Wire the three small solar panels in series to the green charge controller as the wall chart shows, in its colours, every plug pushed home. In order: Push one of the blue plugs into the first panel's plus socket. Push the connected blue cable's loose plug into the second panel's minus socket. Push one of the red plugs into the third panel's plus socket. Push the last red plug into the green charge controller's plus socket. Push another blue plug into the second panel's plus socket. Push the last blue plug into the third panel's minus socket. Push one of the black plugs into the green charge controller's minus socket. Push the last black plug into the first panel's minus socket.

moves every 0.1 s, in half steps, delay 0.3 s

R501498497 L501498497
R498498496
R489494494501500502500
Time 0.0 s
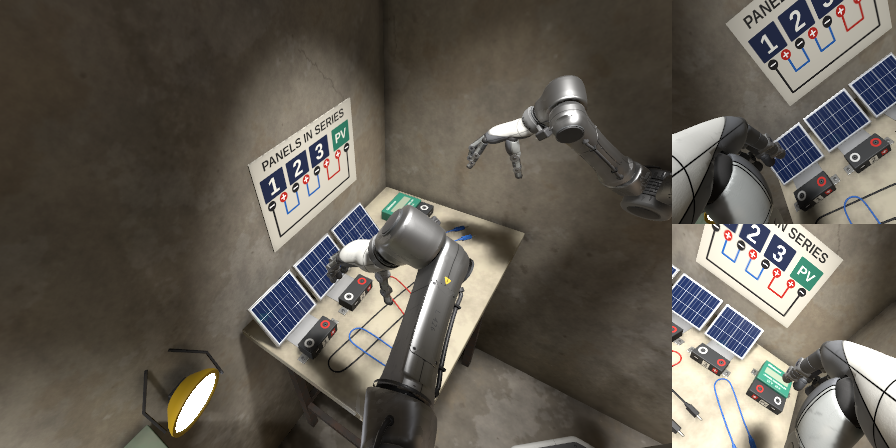C541 R591642457500600500422500562103t509490633i525612635m507613635r489613631e676649425 L501648373500600500578500438103t509510633i525388635m507387635r489387631e505612269

R470488491500498504500e477492508
R449480488501496506500e465484515
R427474482500494509500e452480519
R408466475501494513500e437474521
R391456467500492515500e427466523
R378446458501492517500e417456524
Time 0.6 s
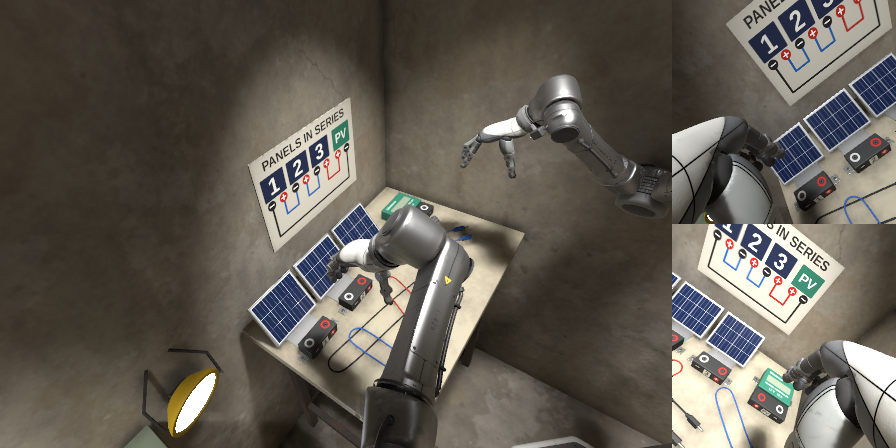C541 R583640455497600500421498561103t509490633i525612635m507613635r489613631e669646428 L501648373500600500578500438103t509510633i525388635m507387635r489387631e506612269

R367438447502490519500e408446523
R361430437504490520500e402436521
R358422427504490520500e399426519
R357414419507488521500e395412514
R361410413509488520500e398404508
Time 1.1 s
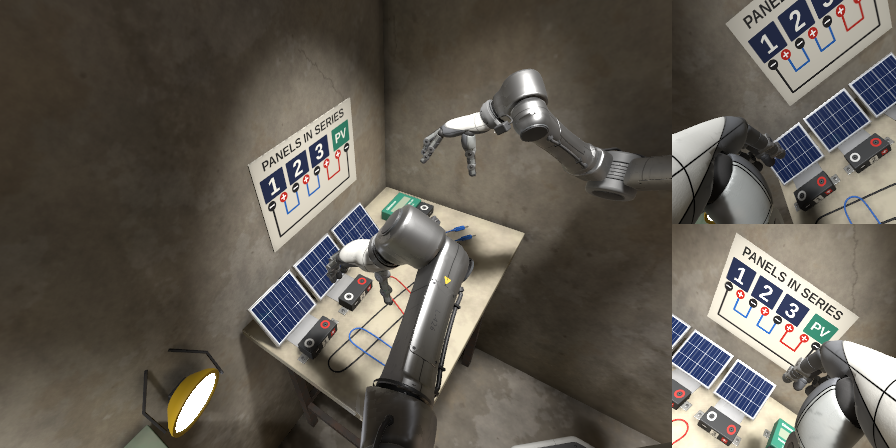C541 R555629447486599500417488555103t509490633i525612635m507613635r489613631e653637433 L501648373500600500578500438103t509510633i525388635m507387635r489387631e505612269

R367404408510488522500e400392503
R376402404512490521500e406384496
R386402406513490520500e413378486
R397400410514490522500e423374479
R408400416514492522500e431374472
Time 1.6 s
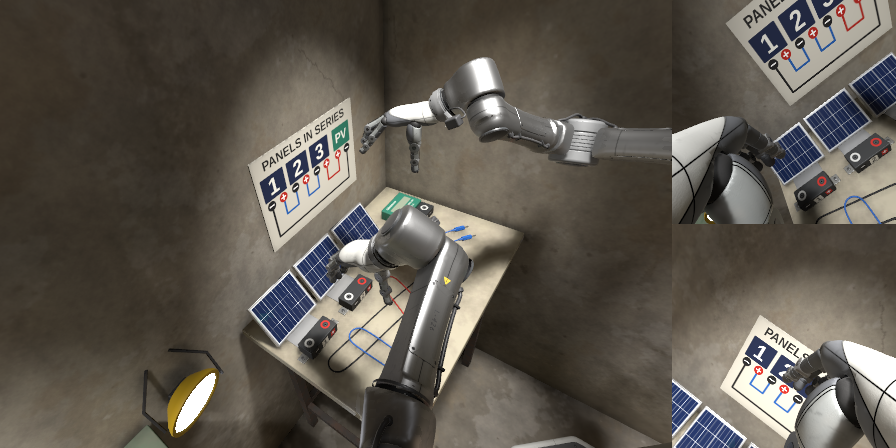C541 R513605425468595505416469544103t509490633i525612635m507613635r489613631e621606437 L501648373500600500578500438103t509510633i525388635m507387635r489387631e505612269

R419400422516494521500e441374465
R431398432518494521500e452376460
R440398443518494521500e464384459
R452400451516496521500e472390456
R462402458516498521500e480398454
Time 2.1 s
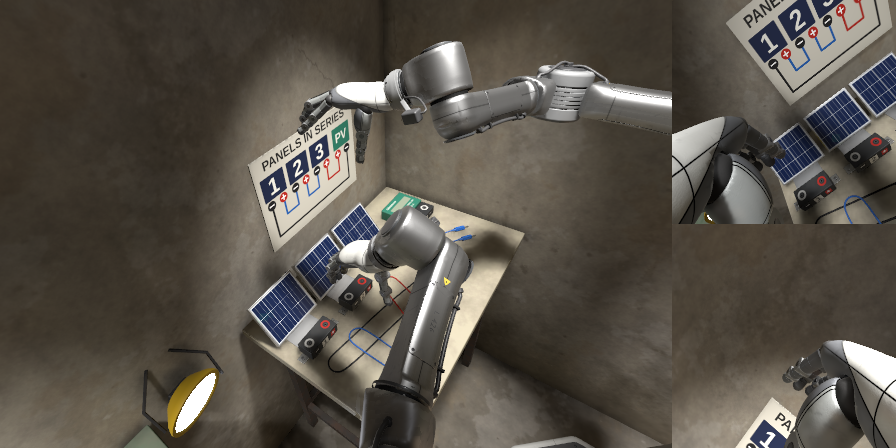C541 R488582405455588515419452534103t509490633i525612635m507613635r489613631e606579431 L501648373500600500578500438103t509510633i525388635m507387635r489387631e505612269

R469406465515498520500e487410456
R476414471514498516500e492424458
R484422479511498515500e495436463
R490434483510498513500e497448469
R496448486509498509500e498462475
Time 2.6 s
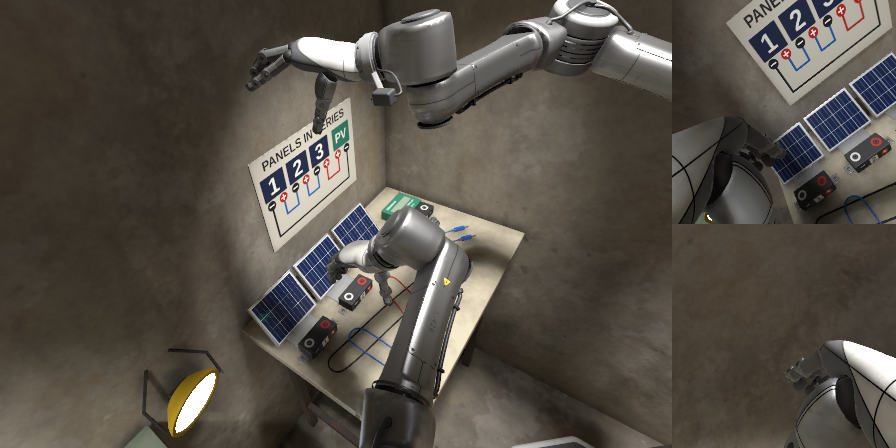C541 R474557394440576526428435523103t509490633i525612635m507613635r489613631e599550420 L501648372500600500578500438103t509510633i525388635m507387635r489387631e505612269

R500462491505498507500e498476481
R501478497502500505500e497490488
R502492499
R504496498
hold
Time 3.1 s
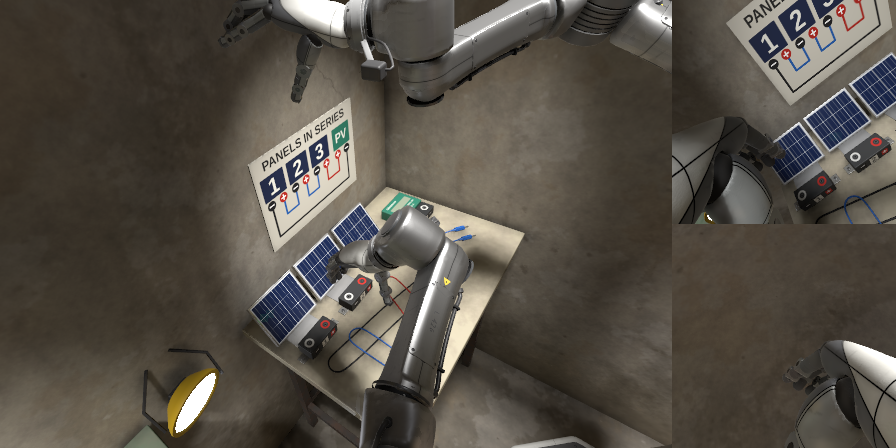C541 R470541389433567532434427516103t509490633i525612635m507613635r489613631e599536413 L501648372500600500578500438103t509510633i525388635m507387635r489387631e505612269

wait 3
R507498501
R509496500
R509496500
hold
hold
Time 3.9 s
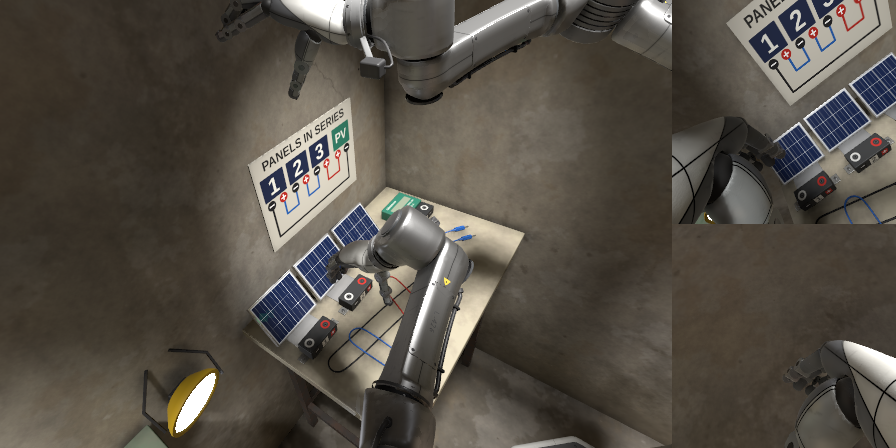C541 R470540389432566532435426516103t509490633i525612635m507613635r489613631e599535412 L501648372500600500578500438103t509510633i525388635m507387635r489387631e505612269

hold
B503498496
B512493487
B523487474
B532482464
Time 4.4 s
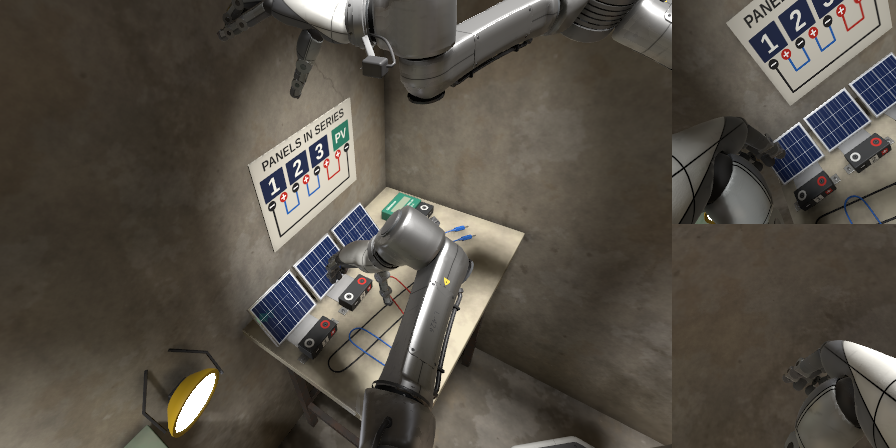C541 R471540390433566532435426516103t509490633i525612635m507613635r489613631e600535413 L501648373500600500578500437103t509510633i525388635m507387635r489387631e505612270

B537478457
B539477456
B536479459
B529483467
B519489478
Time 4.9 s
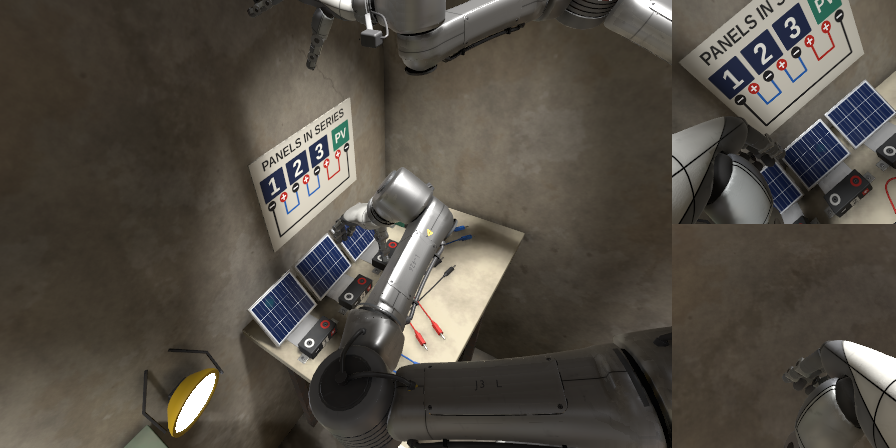C541 R476541427437567540437426524103t509490633i525612635m507613635r489613631e607536431 L505649406500600500570499429103t509510633i525388635m507387635r489387631e499612298

hold
hold
hold
hold
hold
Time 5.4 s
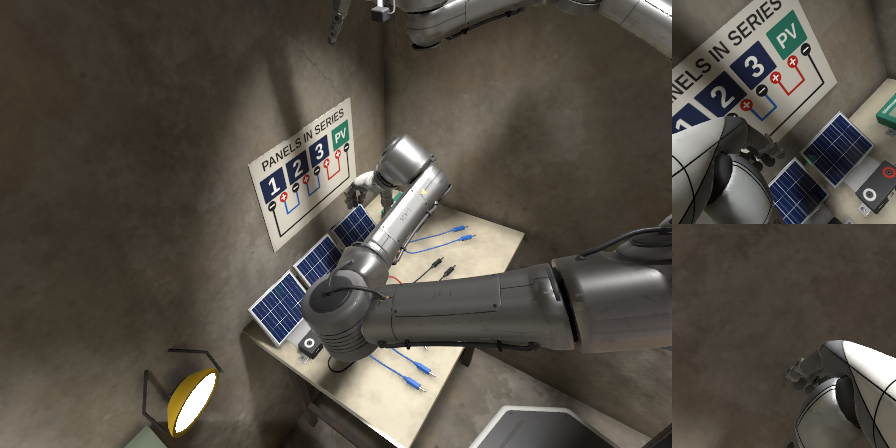C541 R484540452440566544439426529103t509490633i525612635m507613635r489613631e615535448 L511648429500600499564500423103t509510633i525388635m507387635r489387631e494611327

hold
hold
hold
hold
hold
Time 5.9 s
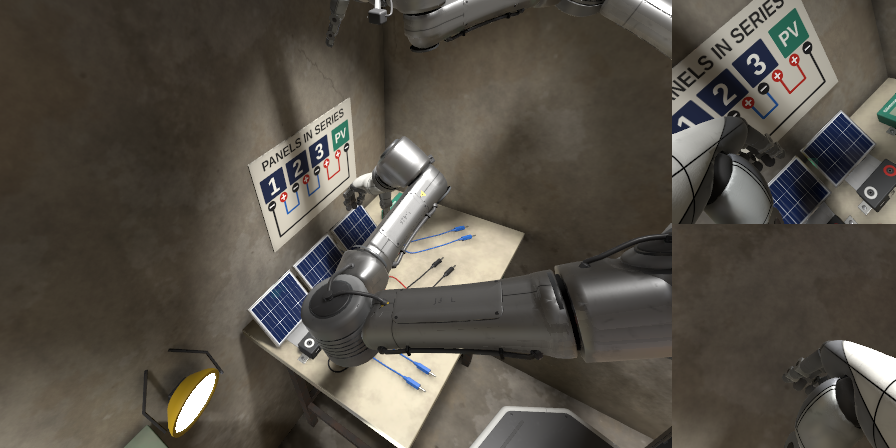C541 R483540452440567545439426529103t509490633i525612635m507613635r489613631e615535448 L510648429500600500564499423103t509510633i525388635m507387635r489387631e494612327

hold
R503504503 L503502501
R506514504e496520500 L503512503e502514504
R504526500e496532500 L504526500e502528504
R504536498e496544500 L504538498e501540502
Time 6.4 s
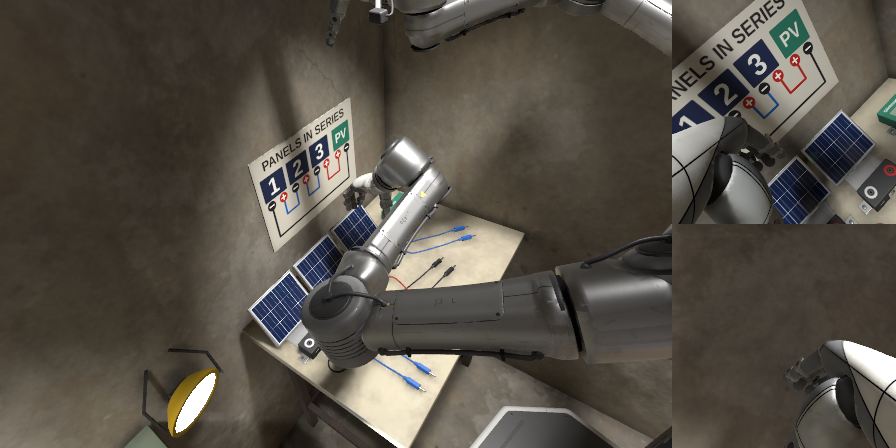C541 R483540451440566545439426529103t509490633i525612635m507613635r489613631e615535448 L510648428500600500564500423103t509510633i525388635m507387635r489387631e494612326

R504546498e494550501 L504546498e503546501
R504546498e496550502 L502546499e502546504
R504542500e496548500 L503542501e502544504
R506540499e496548500 L504540500e502542504
R506538499e496546500 L504536498e502542504
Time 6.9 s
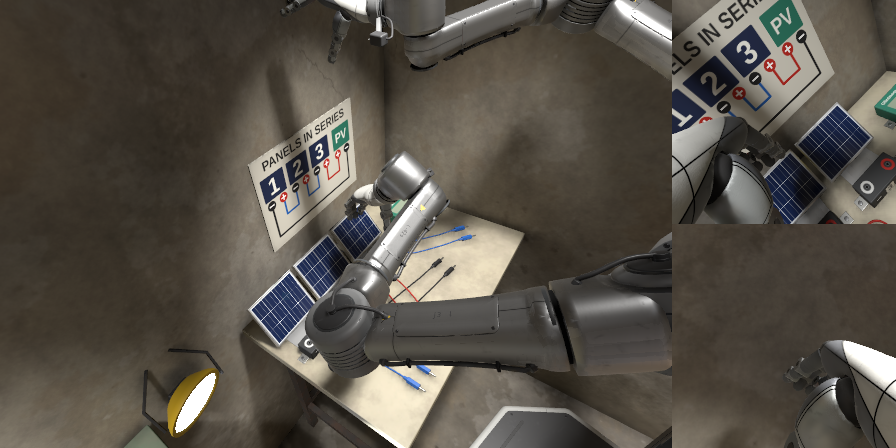C541 R483551451440566545439426529103t509490633i525612635m507613635r489613631e615545448 L510659428500600500564500423103t509510633i525388635m507387635r489387631e494622326

R504536500e496544500 L504536498e501540502
R504534500e495542498 L504536498e500538504
R504536500e497546497 L502538499e500540504
R504542500e496550500 L503540501e500544504
R504542500e496548500 L504540500e502544504
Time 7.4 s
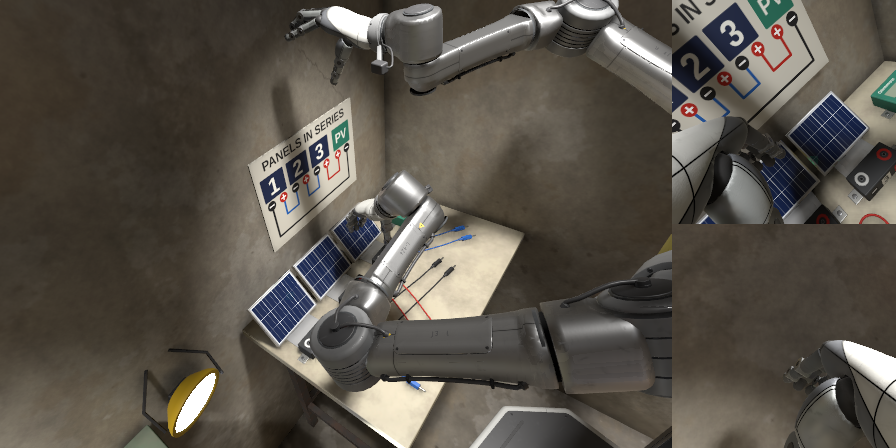C541 R484560451440566545439426529103t509490633i525612635m507613635r489613631e615554449 L510669428500600500564500423103t509510633i525388635m507387635r489387631e494630326

R504538500e496544500 L504538500e502542504
R504534498e495542498 L502534499e502538504
R505534498e495544498 L502534499e499538503
R504528498e496540495 L504528498e498536505
R504516500e498528495 L504518500e500526504
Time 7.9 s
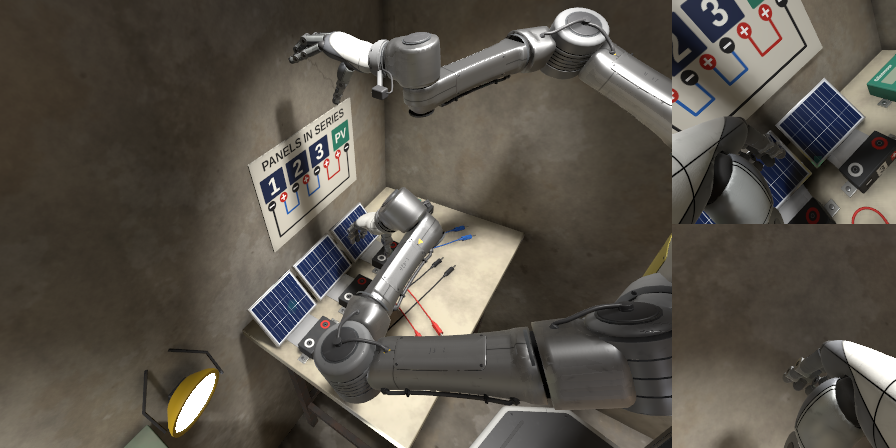C541 R483571451440566545439426529103t509490633i525612635m507613635r489613631e615565448 L510679428500600500564500423103t509510633i525388635m507387635r489387631e494641326

hold
hold
hold
hold
hold
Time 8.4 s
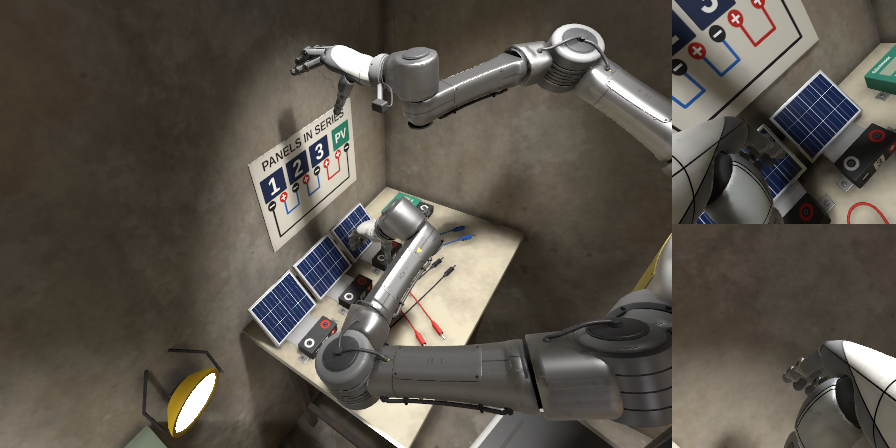C541 R483576451440566545439426529103t509490633i525612635m507613635r489613631e615572448 L510685429500600500564500423103t509510633i525388635m507387635r489387631e494648327

Lm500501500
Li498500500m499513501r500507501
Li495500500m498546486r499535497
Li493500500m499557464r500564471
Li494500500m501544452r500557450
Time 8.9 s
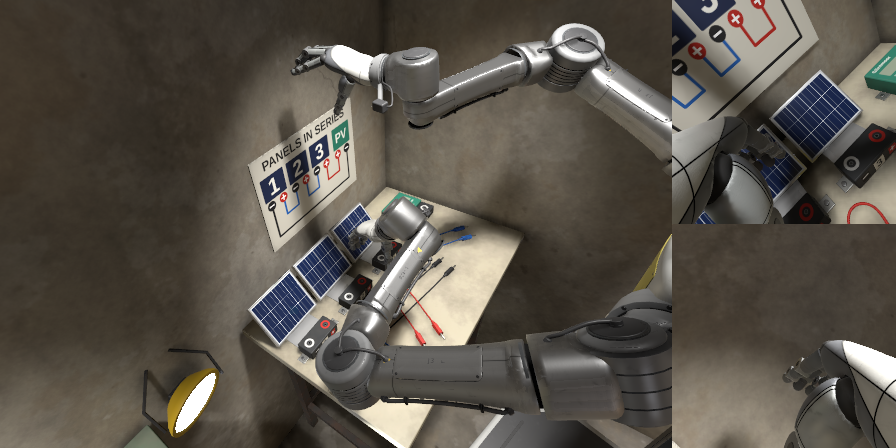C541 R483577451440566545439426529103t509490633i525612635m507613635r489613631e615572448 L510685429500600500564500423103t509510633i525388635m506388635r489387631e494648327

L502498499m501519465r503528448
Lm501505485
Lm501502493
Lm501500495r500500497
L504498498t501497501i500506501m500500496
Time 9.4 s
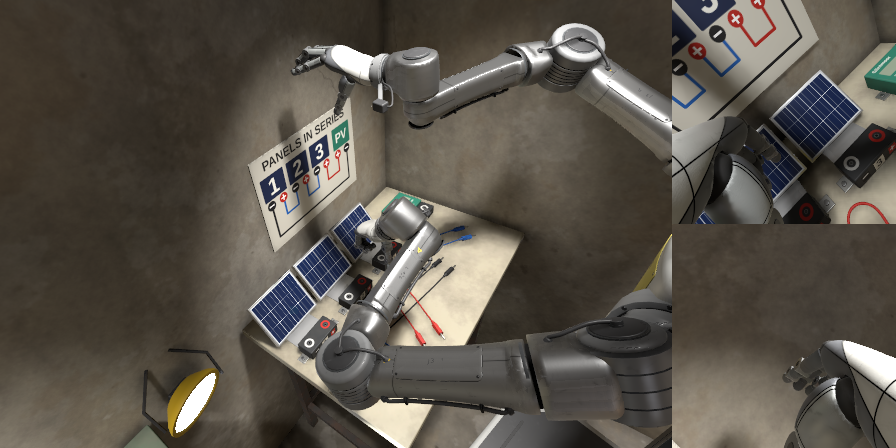C541 R484576451440566545439426529103t509490633i525612635m507613635r489613631e615572448 L510685428500600500564500423073t509510633i517388634m506453585r489457575e494648326

L504502485502508499500t501493501i500509501
L504508470505518496500t502490501i500511501
L502512455505528491500t502490500i500510500
L503514448506532489500t502491500i500510498
L505516443506534489500t502491497i500510494
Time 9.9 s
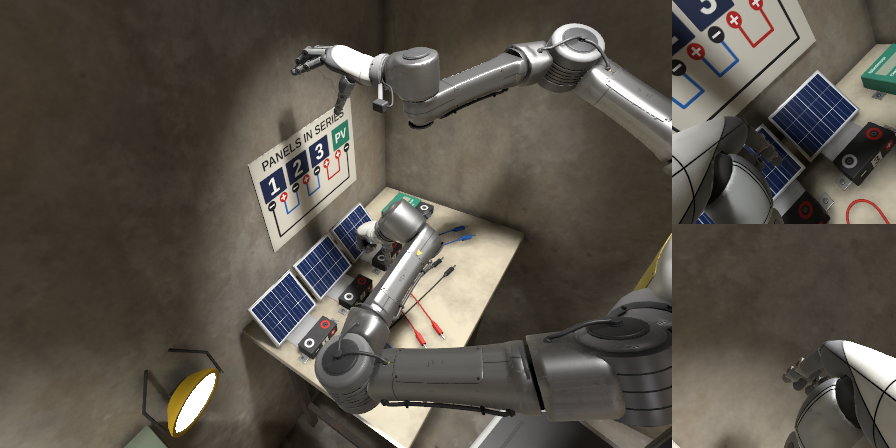C541 R484577451440566545439426529103t509490633i525612635m507613635r489613631e615572448 L510685427501600501561500421064t510505634i517396635m506453580r489457572e493648325

L505516443506536489500t502491494i499510491
L504516446506536489500t503490491i500510491
L505516447503534488500t502490491i500509494
L502514446503534488500t502490494i501509498
L502516446502536486500t502491497
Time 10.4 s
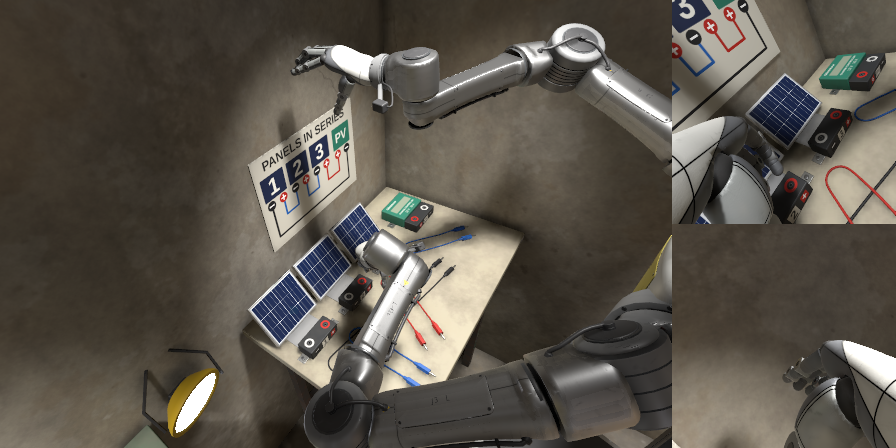C541 R483576451440566545439426529103t509490633i525612635m507613635r489613631e615572448 L511690413511599504535500406038t513488630i516414627m506453580r489457572e491647303

L504516446501536487500i501505500
L504516446501534487500t501496500i501504500
L502516446499534487500t500496500i500503500
L503516448499534487500t499502500i500505499r500500499
L505514447499534487500t500492497i502513495m500500498r500499497
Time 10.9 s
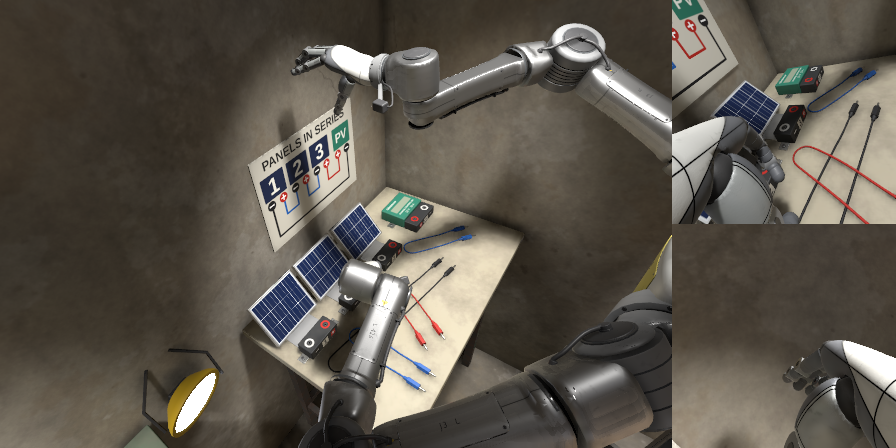C541 R483576451440566545439426529103t509490633i525612635m507613635r489613631e615572448 L512694399522597501503500400019t516475622i518426624m506453580r489457572e490638287

L505516447496536486500t500497500i500500499m500499500r501500500e498484496
L505516447494536487500t500494499i500502499m500499500r501500500
L506514449494536487500t500501501i499494502m500500501r500500501
L506516449494536487500i499496502
L506516449492536488500m500500501
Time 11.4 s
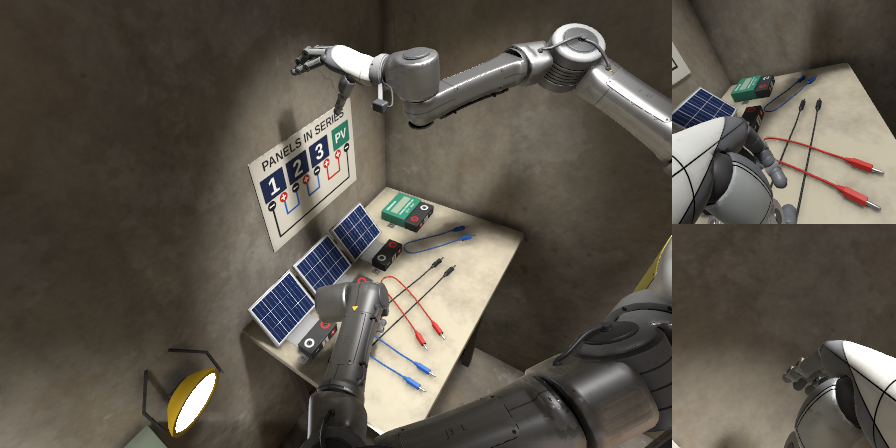C541 R484576451440566545439426529103t509490633i525612635m507613635r489613631e615572448 L512699384532594491472500404010t516469621i519433622m507453579r489457571e490630280

L507516451493536490500
L508516453493534490500
L507516456492526492500
L506512460494516496500
L506506473
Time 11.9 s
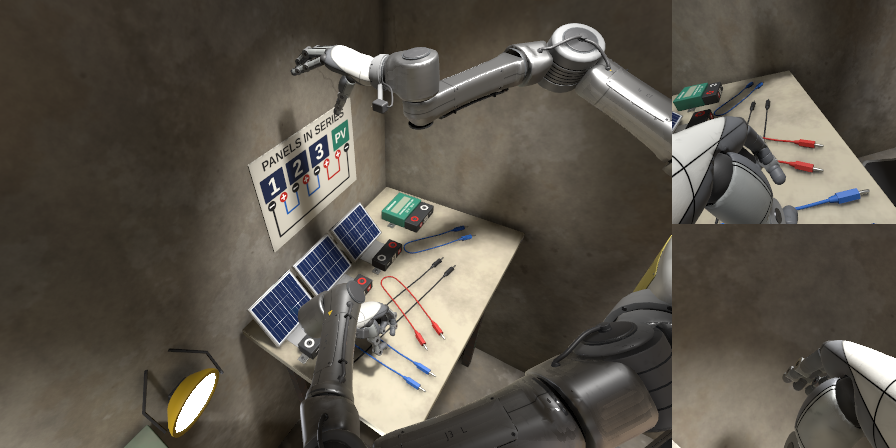C541 R483577451440566545439426529103t509490633i525612635m507613635r489613631e615572448 L513703371536590476444501417013t516470622i518428624m507453580r489456571e490633281

L504500489499502498500
hold
hold
hold
hold
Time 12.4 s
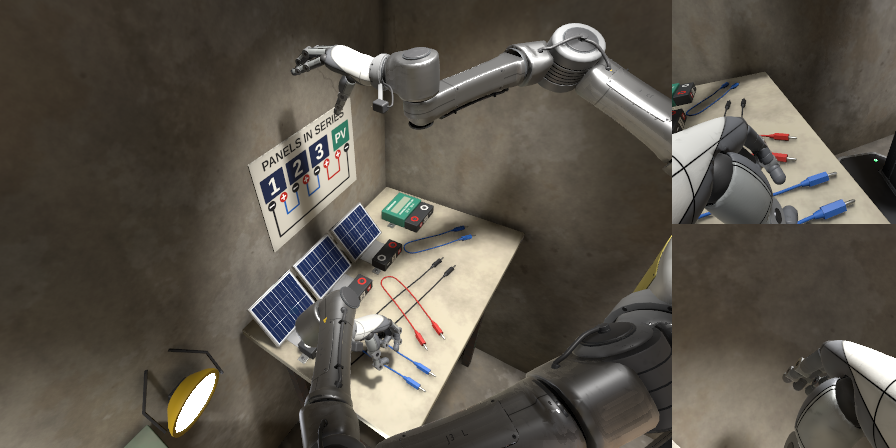C541 R484576451440566545439426529103t509490633i525612635m507613635r489613631e615572448 L514706363536588471436500423013t516470622i518428624m507453580r489456571e491634280

L504498500
L506496499
hold
hold
hold
L513524494
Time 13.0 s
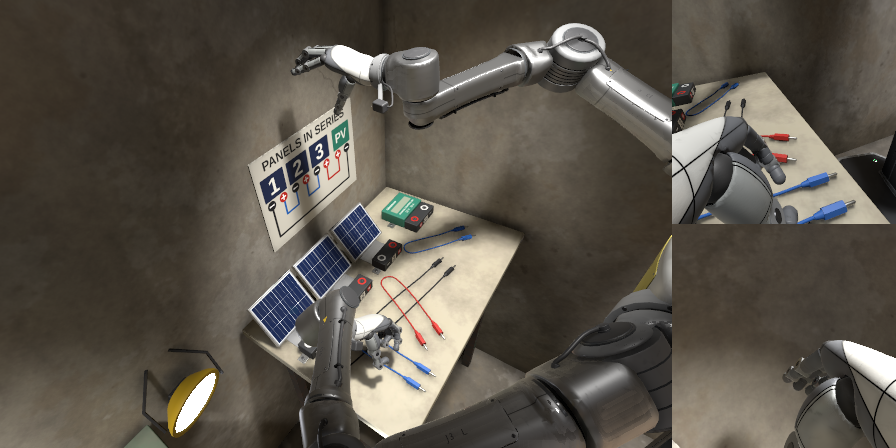C541 R484576451440566545439426529103t509490633i525612635m507613635r489613631e615572448 L514706364536588470436500423013t516470622i518428624m507453580r489456571e491634280

L525550487
L534564478e507528497
L535562476
L530552478498500501500
L522536486
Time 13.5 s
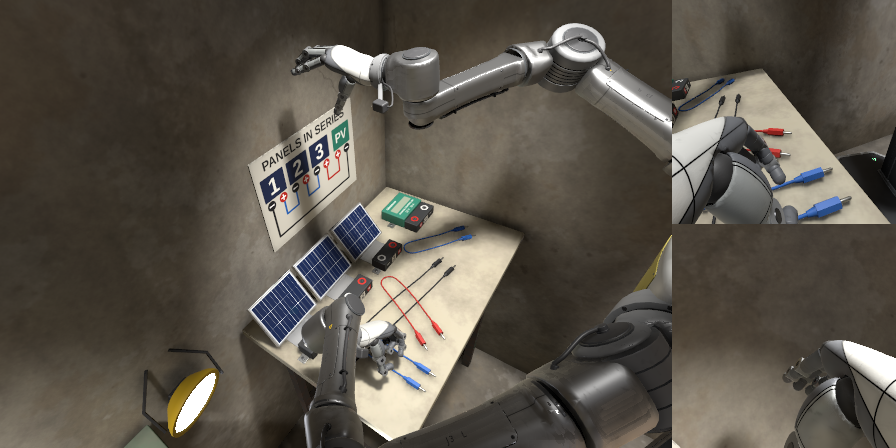C541 R484577451440566545439426529103t509490633i525612635m507613635r489613631e615572448 L517713362536588470436500423013t516470622i518428624m507453580r489456571e491637279

L518522487
L518514487
L521508484
L521506484
L517506488
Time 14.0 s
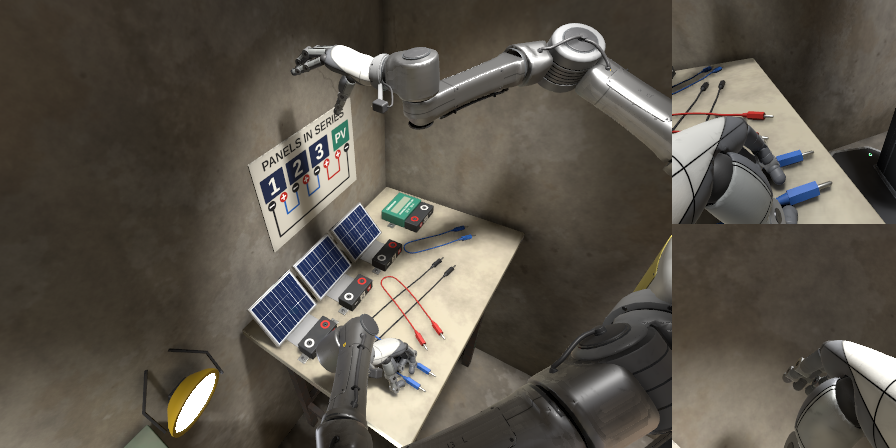C541 R483577451440566545439426529103t509490633i525612635m507613635r489613631e615572448 L523724357536588469436500423013t516470622i518428624m507453580r489456571e493642277

L508506494500500500500t500501501
hold
hold
Lt500502502i500498502
Li499497502
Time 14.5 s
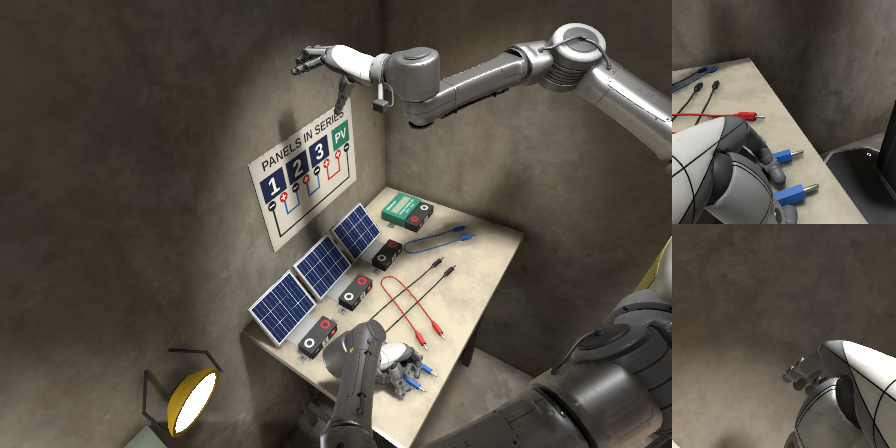C541 R484576451440566545439426529103t509490633i525612635m507613635r489613631e615572448 L526724355536588470436500423012t516470621i518429623m507453580r489456571e494641275

Lt500499501i500501501
Lt500497501i500504501
hold
Lt500496501i500504501
Lt500496501i500504501
Li500504501
Lt500496501i500504501
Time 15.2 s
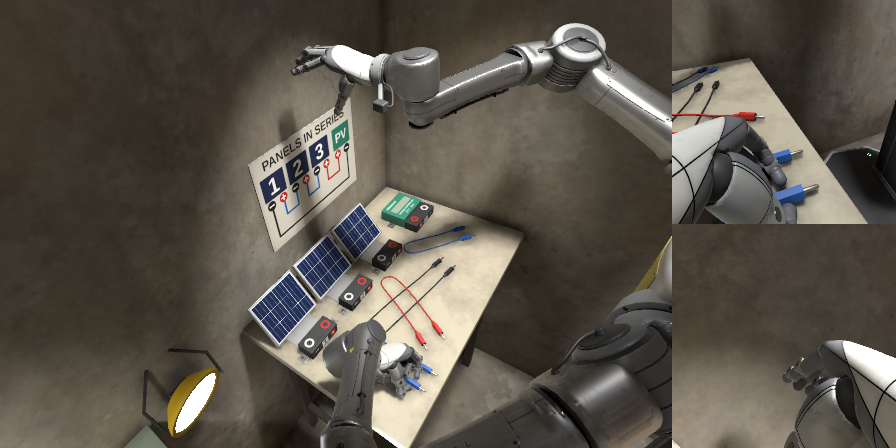C541 R484576451440566545439426529103t509490633i525612635m507613635r489613631e615572448 L526724355536588470436500423009t517468622i518432623m507453580r489456571e494641275

L503506497t500499500i500502500
Lt501490496i502510495m500500498r500500498
Lt502481493i504518490m500500496r500500497
L503500497t502478491i504520488r500500497
L504488498t502479492i502519489m500500497r500500497
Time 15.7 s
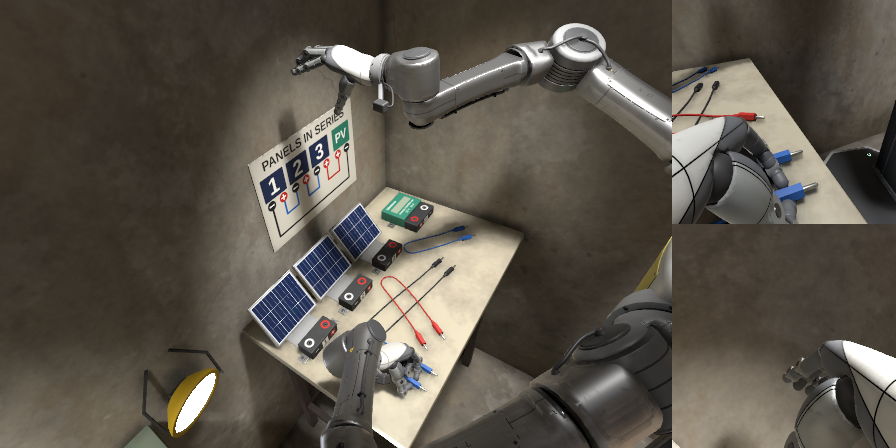C541 R484576451440566545439426529103t509490633i525612635m507613635r489613631e615572448 L526724355536588470436500423004t517464622i519436623m507453580r489456571e494641275

L504474500502500504500t502482493i501518490m500500497r500500497
L502460499509500511500t502482493m500500497r500500497
L499448503515498520500t501484494i502515493m500500497r500499497
L493442505519498524500t501489497i502509496m500500497r500499497
L487442510523498527500t500492497i501507497m500500497r500499497
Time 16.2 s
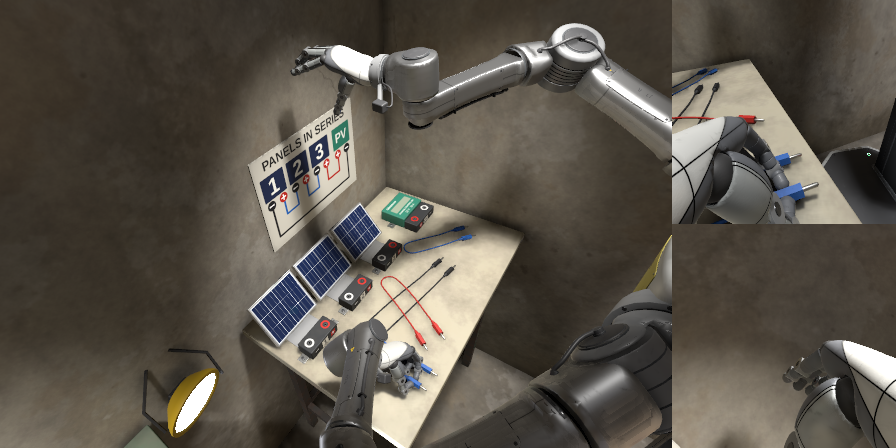C541 R483577451440566545439426529103t509490633i525612635m507613635r489613631e615572448 L526721355534589471436499423000t518462621i519439622m507453574r489456566e494640274

L480446515524496529500t500492497m500500497r500499497
L474452520525496531500t501490496i502509496m500499497
L467460525525498531500t501491496i502508496r500499499
L465470529522498530500t501488495i502510494
L461478530522496530500t501486494i502513493
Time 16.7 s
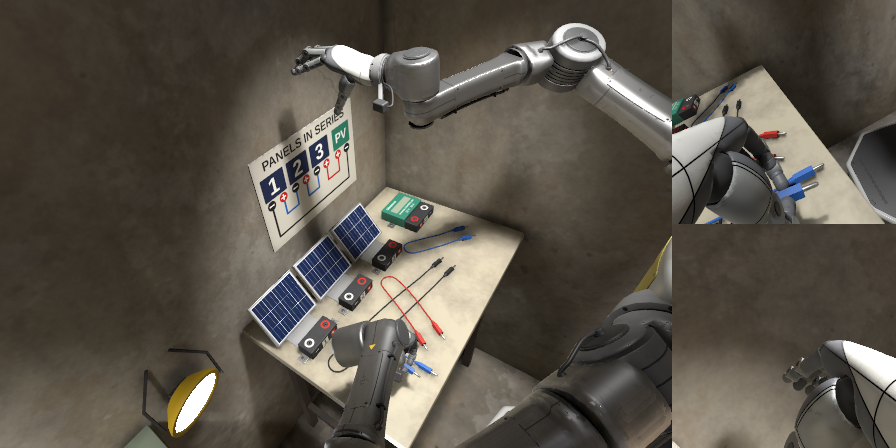C541 R484576451440566545439426529103t509490633i525612635m507613635r489613631e615572448 L520706359509599492438500421000t518462622i519438623m507452569r489454561e495624264

L459484531523496532500t501484493i502515492
L457488532523498532500t502481492i503517491
L457490532523498532500t502479491i504519489
L457494532523496532500t502479491
L457494532524496533500t502480490
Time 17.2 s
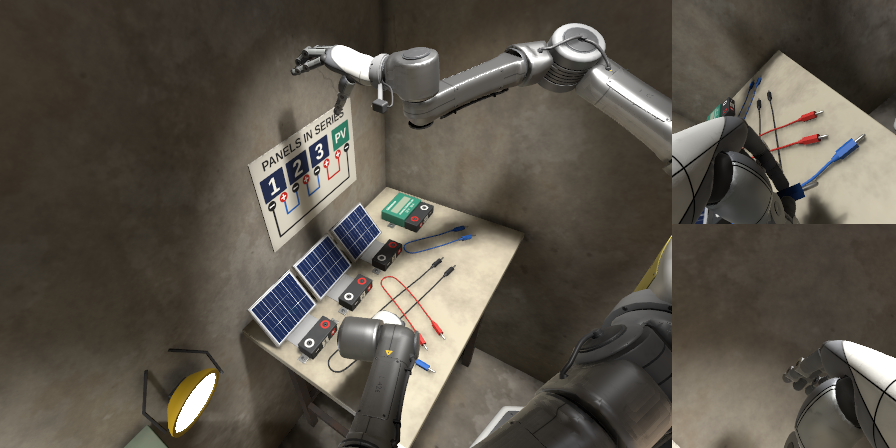C541 R484576451440566545439426529103t509490633i525612635m507613635r489613631e615572448 L508701368482598512440499420000t518461622i519438623m507452568r489454560e497623260

L457494532524498533500t502480490
L455494533524498533500t502480490
L456496535523496532500t502480491
L456498535521496532500t502480491
L456502535522496534500t502480491
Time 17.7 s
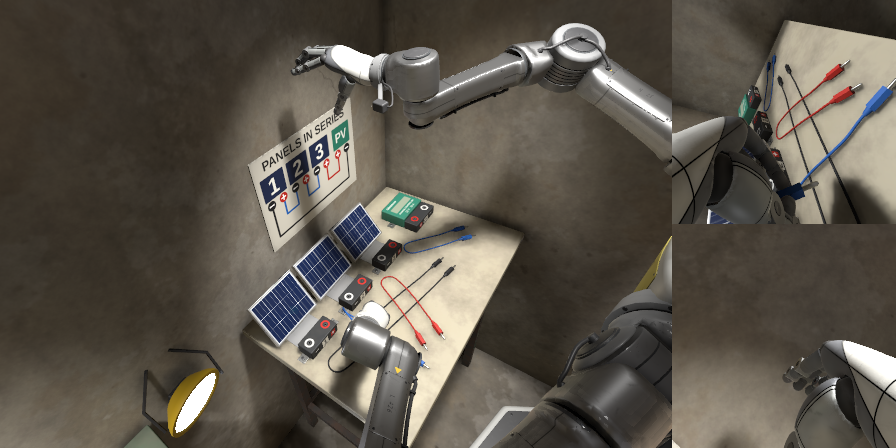C541 R484576451440566545439426529103t509490633i525612635m507613635r489613631e615572448 L495698378456584531442500418000t518461621i519438623m507452568r489454560e500635258

L454506534522496534500t502480491
L454510534522496534500t502480491
L454514534522496534500t502480490
L456518535522496534500t502480490
L463522530517496529500t502480491
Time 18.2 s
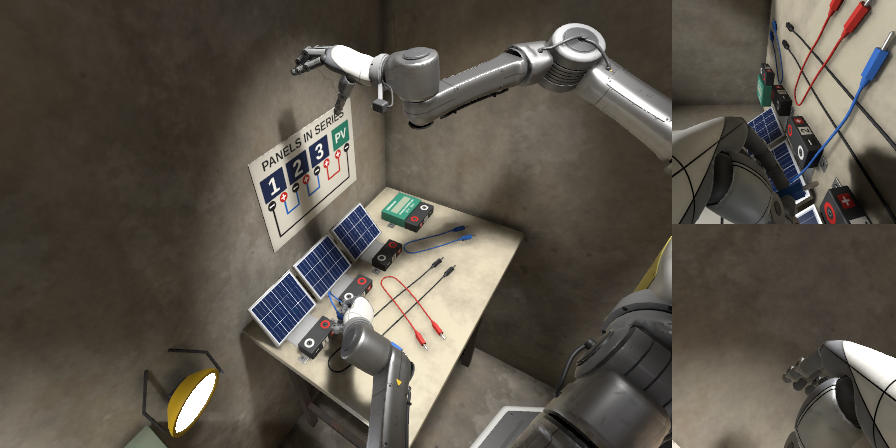C541 R484576451440566545439426529103t509490633i525612635m507613635r489613631e615572448 L483698387436564543444500417000t518461622i519438623m507452568r489454560e505652259

L474528520512498521500t502480491
L485526511508498512500t502480491
L495514504t502481491i504518489
Lt501486494i502513493m500499499r500499499
Lt500492497i501507497
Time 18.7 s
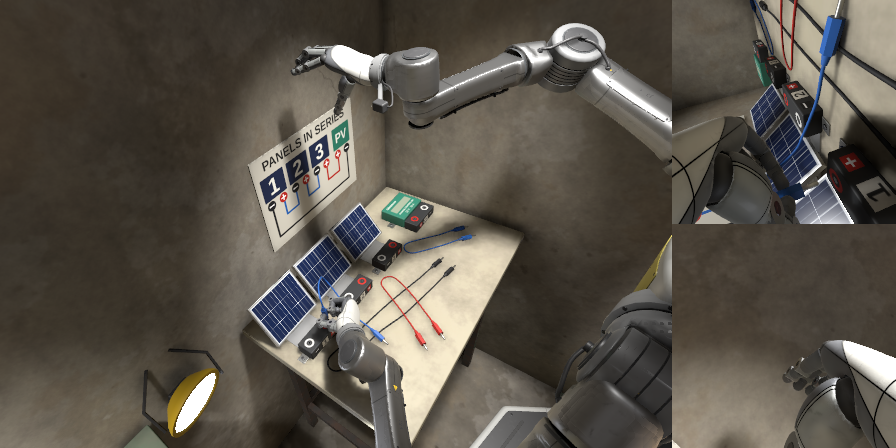C541 R483577451440566545439426529103t509490633i525612635m507613635r489613631e615572448 L472703395423540549446500416000t518461622i519438623m507452568r489454560e518677265

Lt500492497
Lt500492497
L503504501t500492497
L499512503501500502500
L499516503t500492497
